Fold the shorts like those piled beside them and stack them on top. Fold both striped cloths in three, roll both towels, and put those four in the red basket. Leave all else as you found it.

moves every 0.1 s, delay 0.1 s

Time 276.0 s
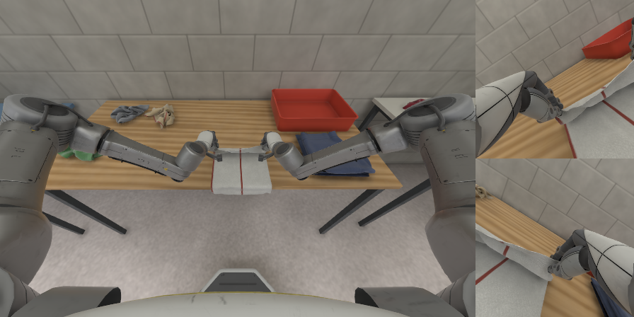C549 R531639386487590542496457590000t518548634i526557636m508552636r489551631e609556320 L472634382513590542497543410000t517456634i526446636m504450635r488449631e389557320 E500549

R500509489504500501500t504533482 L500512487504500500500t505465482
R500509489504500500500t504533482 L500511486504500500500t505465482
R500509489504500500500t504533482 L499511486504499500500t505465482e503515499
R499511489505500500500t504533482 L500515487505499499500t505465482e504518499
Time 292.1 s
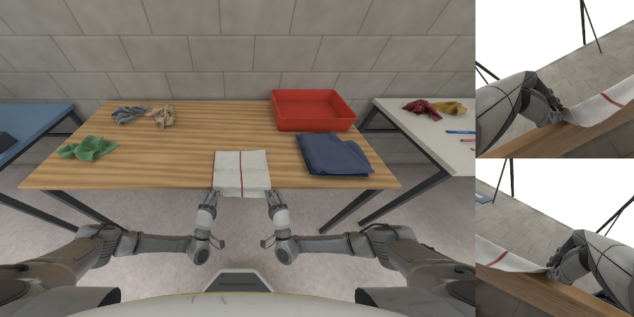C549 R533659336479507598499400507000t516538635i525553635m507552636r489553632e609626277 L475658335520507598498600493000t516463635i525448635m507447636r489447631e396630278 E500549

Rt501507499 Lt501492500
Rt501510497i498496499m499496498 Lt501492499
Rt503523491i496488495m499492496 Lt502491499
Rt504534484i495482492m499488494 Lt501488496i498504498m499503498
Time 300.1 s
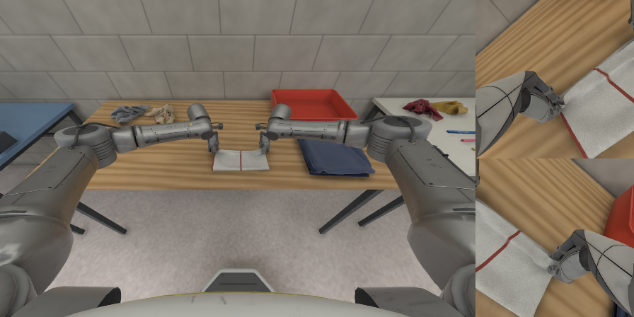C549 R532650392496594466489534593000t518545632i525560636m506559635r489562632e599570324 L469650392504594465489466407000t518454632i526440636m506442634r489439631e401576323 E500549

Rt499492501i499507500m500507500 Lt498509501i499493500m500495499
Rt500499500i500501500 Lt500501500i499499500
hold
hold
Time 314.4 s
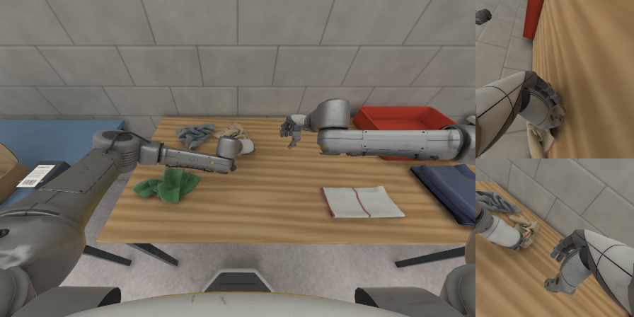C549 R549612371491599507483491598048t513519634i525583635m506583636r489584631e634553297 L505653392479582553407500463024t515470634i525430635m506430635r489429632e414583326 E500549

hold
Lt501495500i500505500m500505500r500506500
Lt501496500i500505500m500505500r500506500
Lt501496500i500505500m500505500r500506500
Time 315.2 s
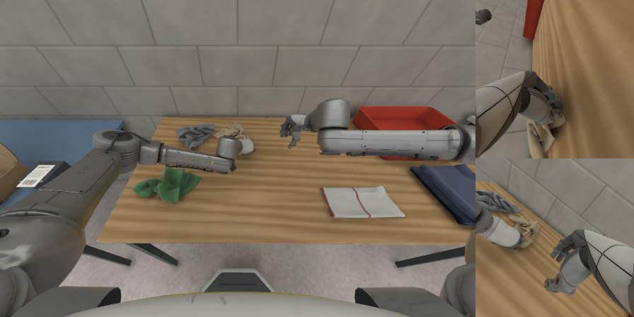C549 R549612371491599507483491598048t513519634i525583635m506583636r489584631e634553297 L505653392479582553407500463001t517459634i525442636m506441635r489444632e414583326 E500549

Lt501496500i500506499m500505500
Lt501495500m500506500
Lt501494500r500501500
Lt501492499
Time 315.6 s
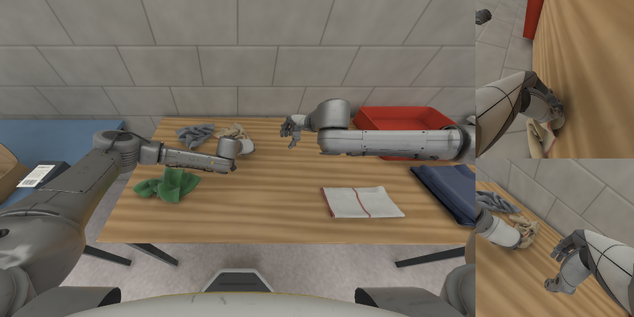C549 R549612371491599507483491598048t513519634i525583635m506583636r489584631e634553297 L505653392479582553407500463000t517458636i525447635m506445637r489448631e414583326 E500549

Lt501488496i498506498m500505497
Lt503475490i496513495m499510495
Lt505463482i494519491m499514492
Lt505461480i494520490m499515492
Lt505462481
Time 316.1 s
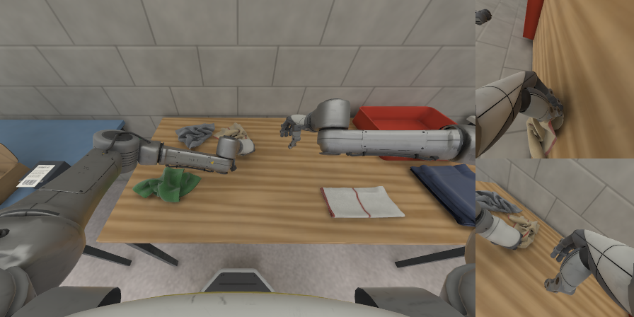C549 R549612371491599507483491598048t513519634i525583635m506583636r489584631e634553297 L505653392479582553407500463000t517455635i525448635m506445637r489449631e414583326 E500549

Lt505464481
Lt504466482
Lt503473487i494518492m502505497
Lt502481492i496513494m503503498
Lt501485494i496512495m503502499
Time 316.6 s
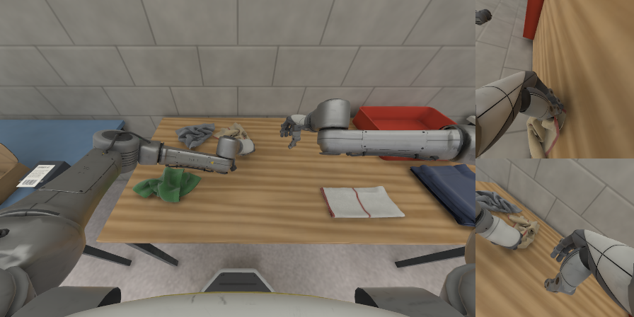C549 R549612371491599507483491598048t513519634i525583635m506583636r489584631e634553297 L505653392479582553407500463000t518452634i526446636m503452634r489451630e414583326 E500549

Lt502483493m501504498
Lt502480491i494514494m500507496
Lt503476489i494516493m499508495
L499496498t503471486i493520491m499509495
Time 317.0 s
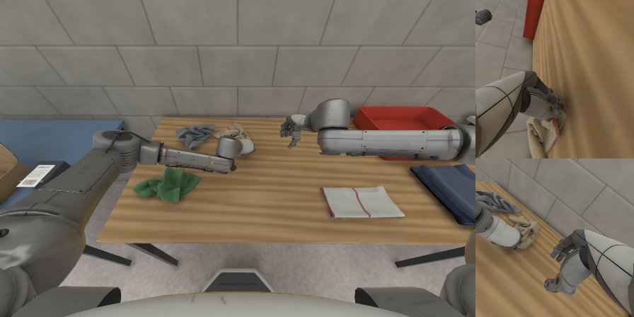C549 R549612371491599507483491598048t513519634i525583635m506583636r489584631e634553297 L505653392479582553407500463000t518452634i526445636m507448636r489449631e414583326 E500549

L498489495t504469484i493521490m499510494
L498482493t503471486i493520491
L498480493t502479491i495515494m500507496
L498477492500498499500t501485494i496511496m497506497e495485503
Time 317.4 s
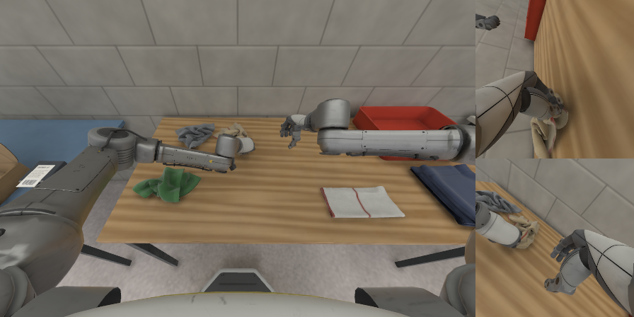C549 R549612371491599507483491598048t513519634i525583635m506583636r489584631e634553297 L504648390479582553407500463000t518452634i527447635m509448636r489449631e412581326 E500549

L496474491498495497500t501485494e492484502
L495472490497493495500t502484494e491486501
L495470490497492494500t502484494e491488500
L495470490497491494500t502484494e492488500
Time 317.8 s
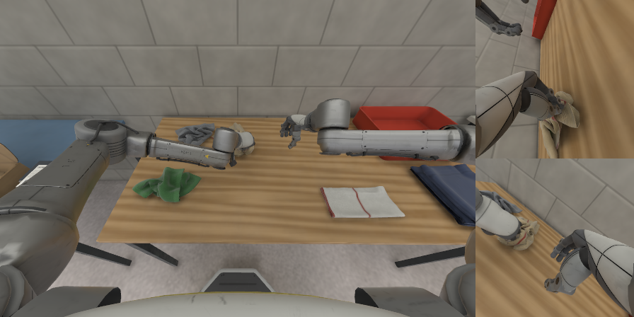C549 R549612371491599507483491598048t513519634i525583635m506583636r489584631e634553297 L503638386480584550410504457000t518452634i527446636m506448636r489449631e409575327 E500549

L495470490496491494500t502484494
L496477492497493496500t502484494
L498488496t501484494
L499497498t501485494
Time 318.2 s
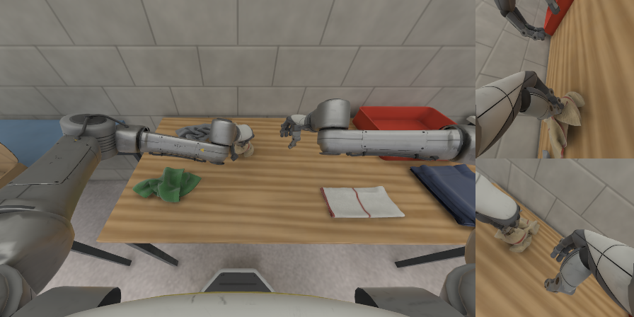C549 R549612371491599507483491598048t513519634i525583635m506583636r489584631e635553297 L502628383481588544415508447000t518452634i527446636m506448636r489449631e405570327 E500549

Lt501485493
L499499499t501485493
Lt501485494
Lt501484494
Lt501484494
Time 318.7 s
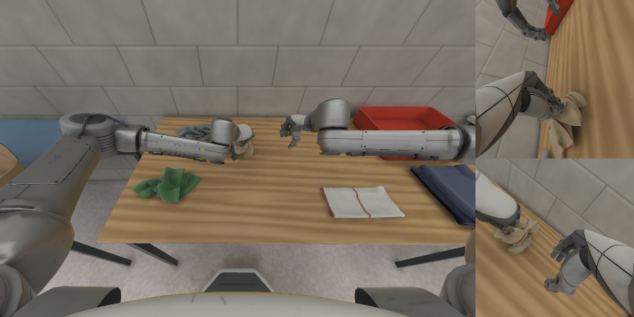C549 R549612371491599507483491598048t513519634i525583635m506583636r489584631e634553297 L502628383481588544415507447000t518452634i527446636m506448636r489449631e405570327 E500549

L499498499t501484494
L498485500500498497500t501484494
L496469502499496495500t501484494
L495460503499496494500t501484494
L496459502498496494500t501485494e492478500
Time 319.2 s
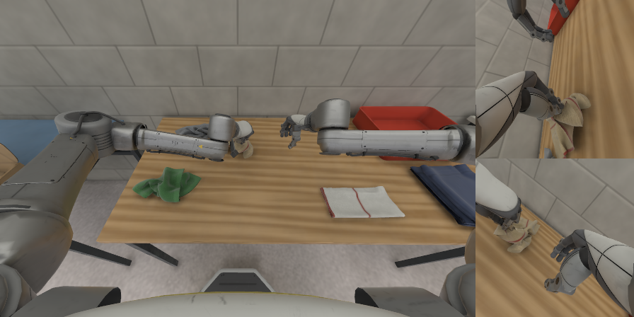C549 R549612371491599507483491598048t513519634i525583635m506583636r489584631e634553296 L501622383482589543417510445000t518452634i527446636m506448636r489449631e404567326 E500549

L496459502498496494500t501485494e493477500
L496460502499496494500t501485494e494476500
L495460502499495494500t501485494e494479499
L495459502499495494500t501485494e494482498
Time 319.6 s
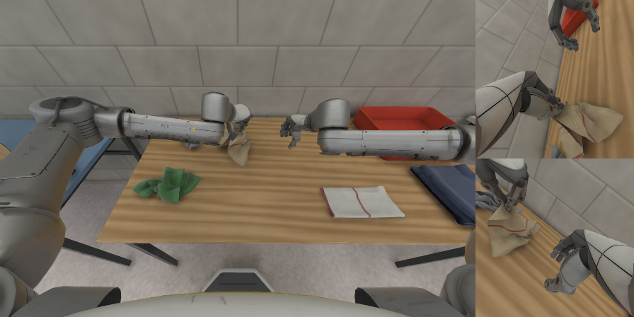C549 R549612371491599507483491598048t513519634i525583635m506583636r489584631e635553297 L500606384488591540422516440000t518452634i527446636m506448636r489449631e400558326 E500549

L495458498500496493500t501485494e493482498
L496458493501496493500t501485494e491483497
L495457490501495493500t501485494e490484496
L495458489501495493500t501485494e491483495
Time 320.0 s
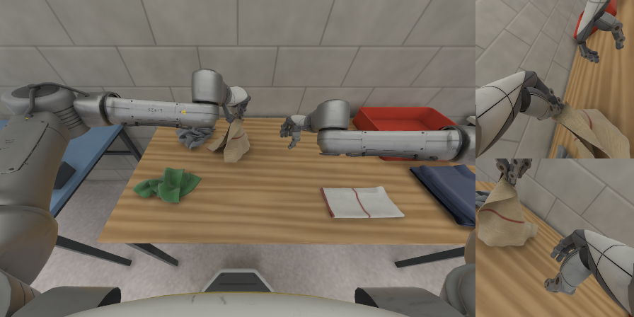C549 R549613371491599507483491598048t513519634i525583635m506583636r489584631e635554297 L499589384494592539427523435000t518451634i527446636m506448636r489449631e397550325 E500549

L495457490501496493500t501485494
L496457490501496493500t501485494
L496456490501496492500t501485494
L495457489502495492500t501485494i495512495
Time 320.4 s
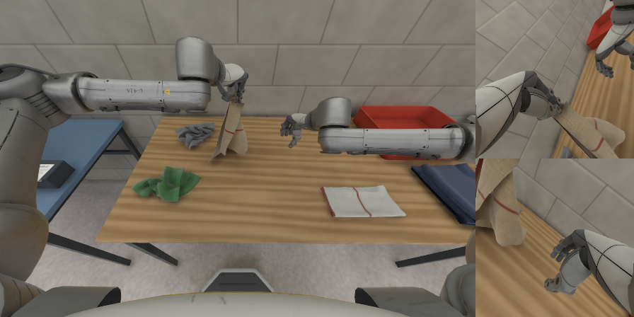C549 R549611371491599507483491598048t513519634i525583635m506583636r489584631e635553297 L497570380501592540434531431000t518451634i527446636m506448636r489449631e393541322 E500549

L494457487502495492500t501485494
L495456484503496492500t501485494e491482493
L494455483504496491500t501485494
L494456482504495491500t501485494
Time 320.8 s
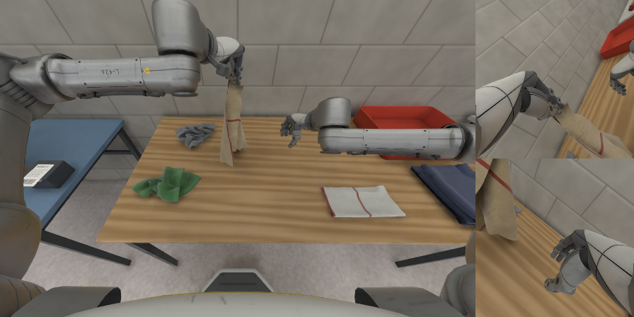C549 R549611371491599507483491598048t513519634i525583635m506583636r489584631e635553297 L496553375509590543443541428000t518451634i527446636m506448636r489449631e390535320 E500549

L494457482504495491500t502483493m500506496
L495457483504496492500t501484493
L496471488502497495500t501485494m500506497
Lt501485494
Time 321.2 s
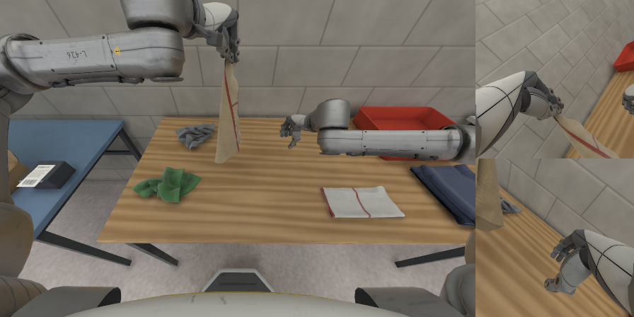C549 R549612371491599507483491598048t513519634i525583635m506583636r489584631e635553297 L494536369517585549454551428000t518451634i528446636m507448636r489449631e387530317 E500549

L500498498500500499500t501485494
Lt501485494
Lt501485494
Lt501485494
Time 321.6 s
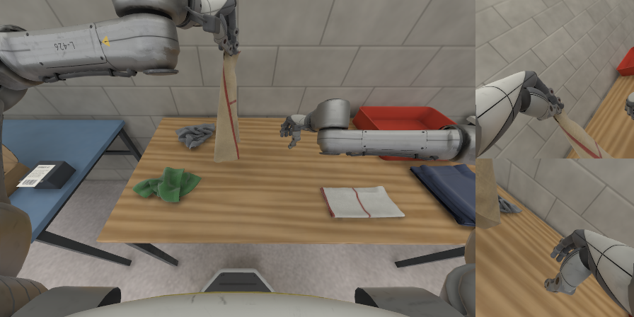C549 R549612371491599507483491598048t513519634i525583635m506583636r489584631e635554297 L494533368519585550456553427000t518451634i527446636m507448636r489449631e387529316 E500549

Lt501485494
Lt501485494
Lt501485494
Lt501485494
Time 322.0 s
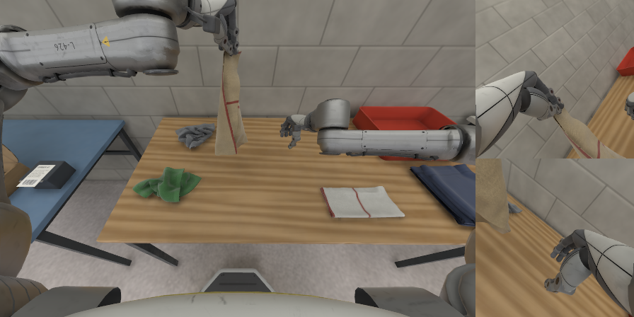C549 R549612371491599507483491598048t513519634i525583635m506583636r489584631e635553297 L494533368519585550456553428000t518451634i527446636m507448636r489449631e387529316 E500549

Lt501485494
L499499499t501485494
Lt501485494
Lt501485494
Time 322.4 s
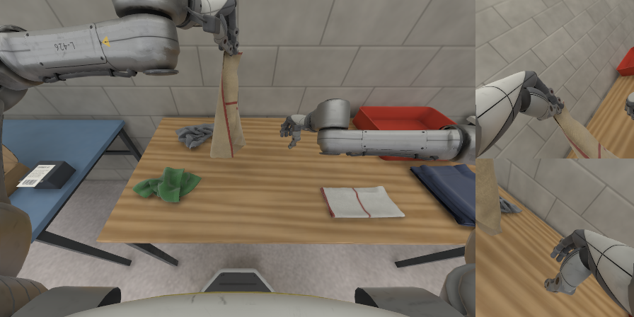C549 R549612371491599507483491598048t513519634i525583635m506583636r489584631e635553297 L494533368519585550456553428000t518451634i527446636m507448636r489449631e387529316 E500549

Lt501485494
Lt501485494
Lt501485494
Lt501485494
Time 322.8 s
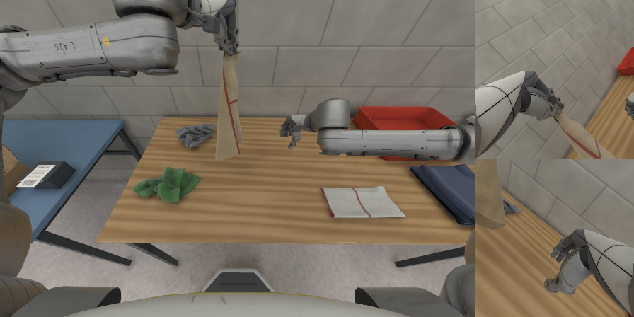C549 R549612371491599507483491598048t513519634i525583635m506583636r489584631e635553297 L494533368519585550456553428000t518451634i527446636m507448636r489449631e387529316 E500549

Lt501485494
Lt501485494
Lt501485494
Lt501485494
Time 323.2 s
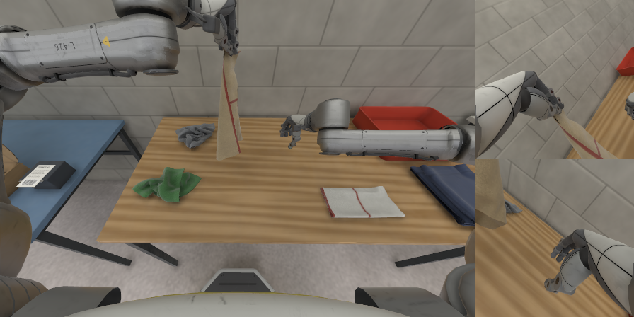C549 R549612371491599507483491598048t513519634i525583635m506583636r489584631e635553297 L494533368519585550456553428000t518451634i527446636m507448636r489449631e387529316 E500549

Lt501485494
Lt501485494
Lt501485494
Lt501485494
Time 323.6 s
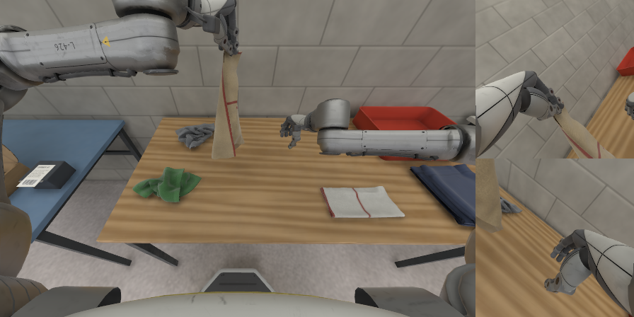C549 R549612371491599507483491598048t513519634i525583635m506583636r489584631e635553297 L494533368519585550456553428000t518451634i527446636m507448636r489449631e387529316 E500549

Lt501485494
Lt501485494
Lt501485494
Lt501485494
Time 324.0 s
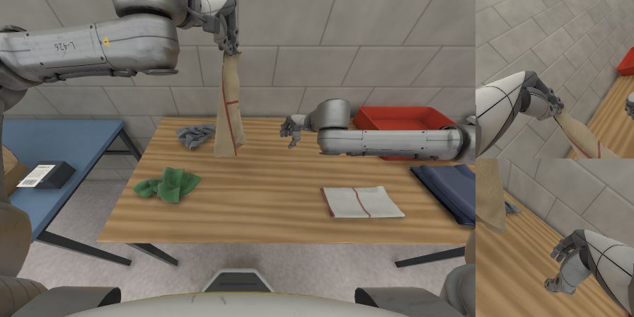C549 R549612371491599507483491598048t513519634i525583635m506583636r489584631e635553297 L494533368519585550456553428000t518451634i527446636m507448636r489449631e387529316 E500549

Lt501485494
Lt501485494
Lt501485494
Lt501485494
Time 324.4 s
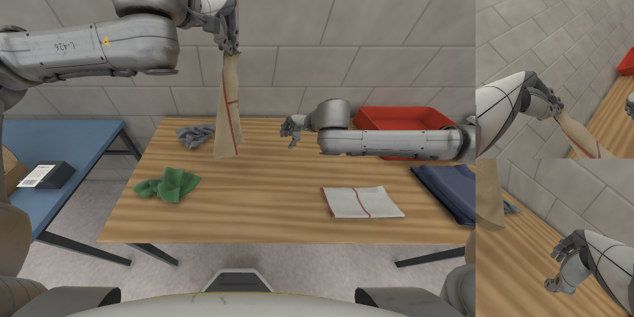C549 R549612371491599507483491598048t513519634i525583635m506583636r489584631e635553297 L494533368519585550456553428000t518451634i527446636m507448636r489449631e387529316 E500549

Lt501485494
Lt501485494
Lt501485494
Lt501485494
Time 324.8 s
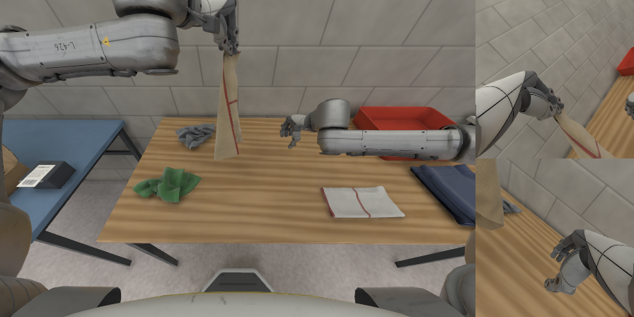C549 R549612371491599507483491598048t513519634i525583635m506583636r489584631e635553297 L494533368519585550456553428000t518451634i527446636m507448636r489449631e387529316 E500549

Lt501485494
Lt501485494
Lt501485494
Lt501485494
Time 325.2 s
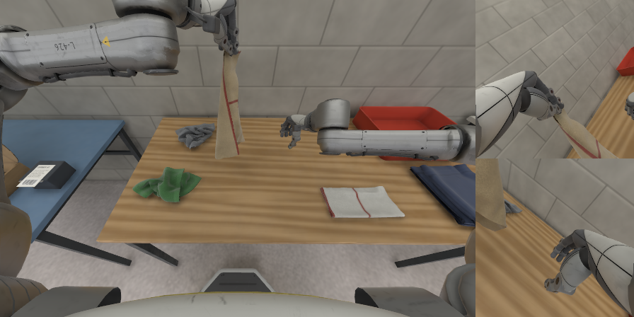C549 R549612371491599507483491598048t513519634i525583635m506583636r489584631e635553297 L494533368519585550456553428000t518451634i527446636m507448636r489449631e387529316 E500549

Lt501485494
Lt501485494
Lt501485494
Lt501485494
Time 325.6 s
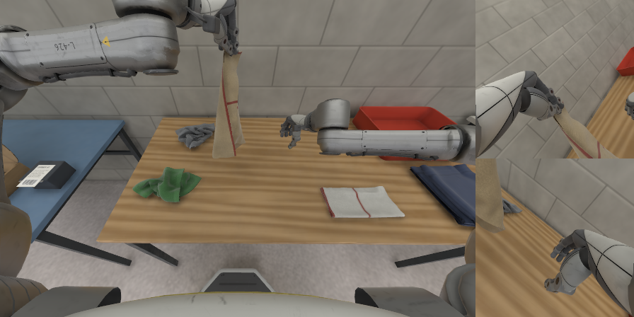C549 R549612371491599507483491598048t513519634i525583635m506583636r489584631e635553297 L494533368519585550456553428000t518451634i527446636m507448636r489449631e387529316 E500549

Lt501485494
Lt501485494
Lt501485494
Lt501485494
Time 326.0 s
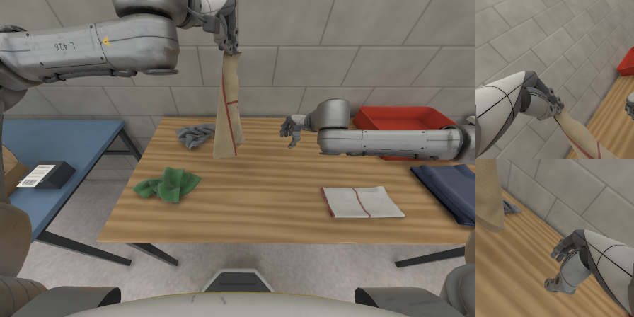C549 R549612371491599507483491598048t513519634i525583635m506583636r489584631e635553297 L494533368519585550456553428000t518451634i527446636m507448636r489449631e387529316 E500549

Lt501485494
Lt501485494
Lt501485494
Lt501485494
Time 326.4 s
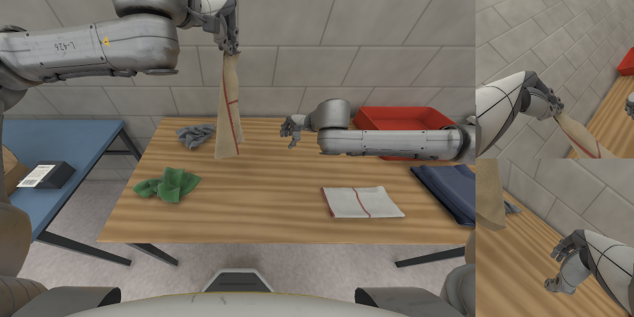C549 R549612371491599507483491598048t513519634i525583635m506583636r489584631e635553297 L494533368519585550456553428000t518451634i527446636m507448636r489449631e387529316 E500549

Lt501485494
Lt501485494
Lt501485494
Lt501485494
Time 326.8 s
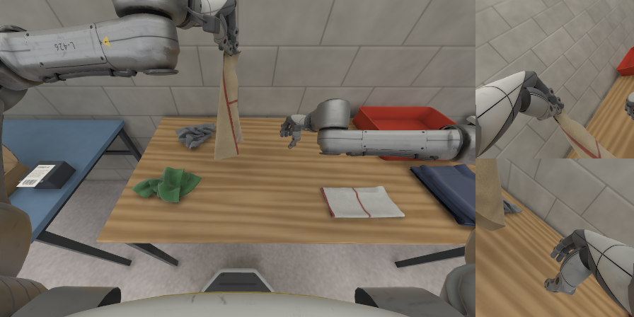C549 R549612371491599507483491598048t513519634i525583635m506583636r489584631e635553297 L494533368519585550456553428000t518451634i527446636m507448636r489449631e387529316 E500549

Lt501485494
Lt501485494
Lt501485494
Lt501485494
Lt501485494
Lt501485494
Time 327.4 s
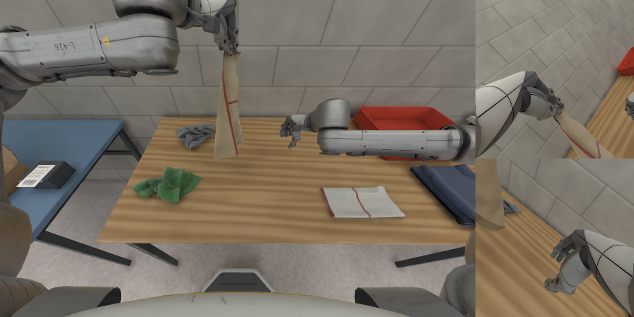C549 R549612371491599507483491598048t513519634i525583635m506583636r489584631e635553297 L494533368519585550456553428000t518451634i527446636m507448636r489449631e387529316 E500549

Lt501485494
Lt501485494
Lt501485494
Lt501485494
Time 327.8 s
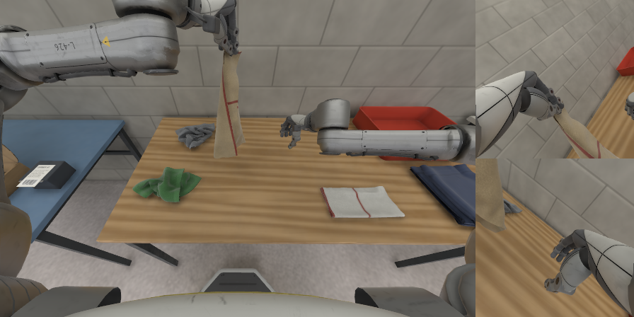C549 R549612371491599507483491598048t513519634i525583635m506583636r489584631e635553297 L494533368519585550456553428000t518451634i527446636m507448636r489449631e387529316 E500549

Lt501485494
Lt501485494
Lt501485494
Lt501485494
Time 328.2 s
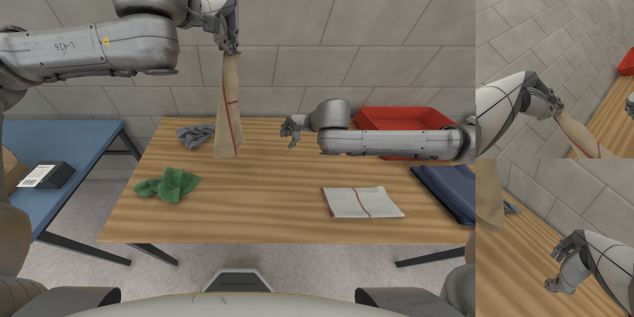C549 R549612371491599507483491598048t513519634i525583635m506583636r489584631e635553297 L494533368519585550456553428000t518451634i527446636m507448636r489449631e387529316 E500549

Lt501485494
Lt501485494
Lt501485494
Lt501485494
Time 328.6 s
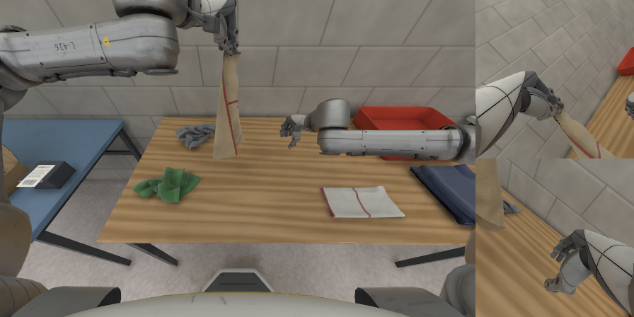C549 R549612371491599507483491598048t513519634i525583635m506583636r489584631e635553297 L494533368519585550456553428000t518451634i527446636m507448636r489449631e387529316 E500549

Lt501485494
Lt501485494
Lt501485494
Lt501485494
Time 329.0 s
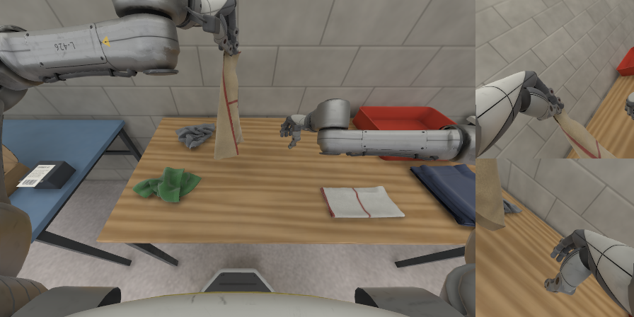C549 R549612371491599507483491598048t513519634i525583635m506583636r489584631e635553297 L494533368519585550456553428000t518451634i527446636m507448636r489449631e387529316 E500549

Lt501485494
R499497498500501504500t501504500i500497500m500496500r500497500 Lt501485494
R497494497499501510500t501506500i500495500m500494500r500495500 Lt501485494
R496492496499502516500 Lt501485494
R496491495499503518500t501504500i500495500m500494500r500495500 Lt501485494
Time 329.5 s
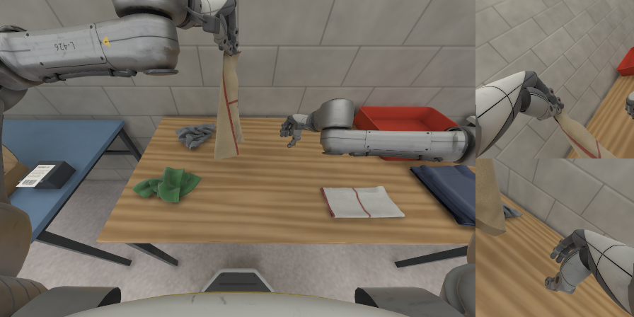C549 R548611371482598506485491598040t514523634i525579635m506579636r489580631e636554295 L494533368519585550456553428000t518451634i527446636m507448636r489449631e387529316 E500549

R496491495499503518500t500503500i500495500r500495500 Lt501485494
R495492496499502518500t500503500 Lt501485494
R496492496499502518500i500499500 Lt501485494
R496492496498503518500t500509498i499495499m500497499 Lt501485494
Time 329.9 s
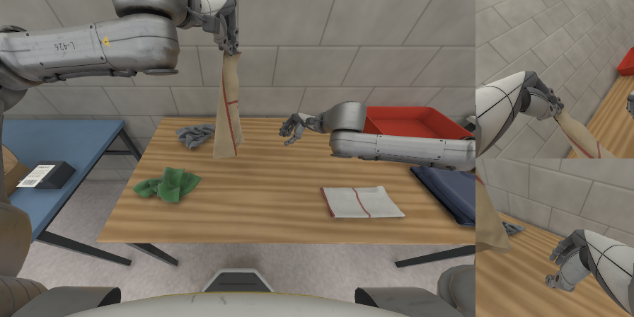C549 R546607369458591506491490599031t515526634i525574635m506574636r489575631e640556289 L494533368519585550456553428000t518451634i527446636m507448636r489449631e387529316 E500549

R495492495498503518500t500501500i499500500m500500499 Lt501485494
R495493495499502518500t500503500i500498500m500499500 Lt501485494
R495493495499502518500t499496501i500502500m500502500 Lt501485494
R495493496499503518500 Lt501485494
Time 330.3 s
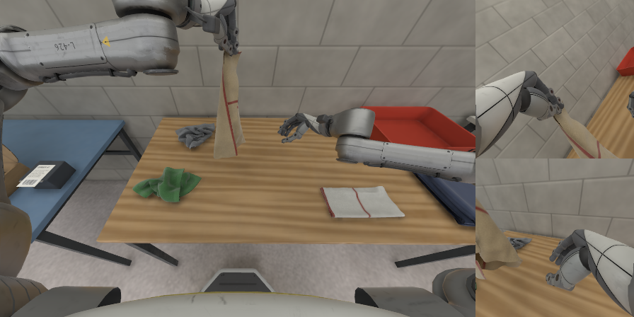C549 R543604368437577506497491600026t515530634i525572635m506573635r489575631e643561282 L494533368519585550456553428000t518451634i527446636m507448636r489449631e387529316 E500549

R494493496499503518500m500501500 Lt501485494
R494493495499503518500e501524489 Lt501485494
R494493495499502518500e499526490 Lt501485494
R494494495499502518500 Lt501485494
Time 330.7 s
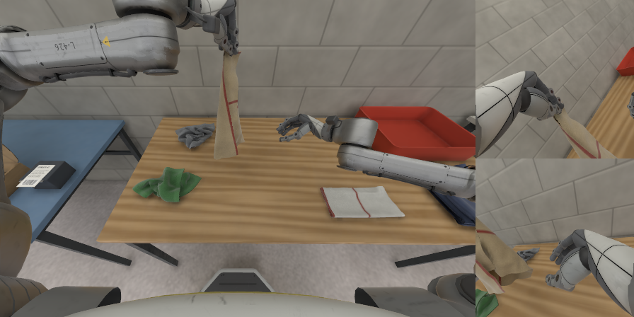C549 R540600366420559507504493600030t515527634i524574635m506574635r489575631e644570277 L494533368519585550456553428000t518451634i527446636m507448636r489449631e387529316 E500549

R494494495498503518500 Lt501485494
R493494495498503518500 Lt501485494
R494495496499502514500 Lt501485494
R497497497500501507500 Lt501485494
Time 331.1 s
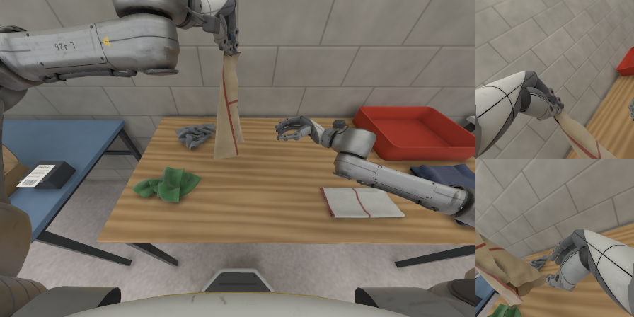C549 R538597365408537509508497600030t515527634i524574635m506574635r489575631e643583272 L494533368519585550456553428000t518451634i527446636m507448636r489449631e387529317 E500549

Lt501485494
R499499499 Lt501485494
Lt501485494
Lt501485494
